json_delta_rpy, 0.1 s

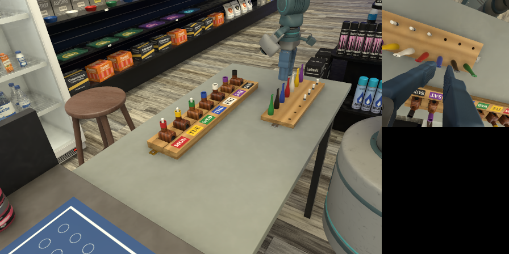R 500 -164 129, 0 2 -100, -29 96 2, 21. Base. Camera -75 642 559, 69 -47 -55, -60 -80 -8

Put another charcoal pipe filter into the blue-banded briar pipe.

{"arm": {"position": {"x": -9.5, "y": -19.0, "z": -5.1}}}
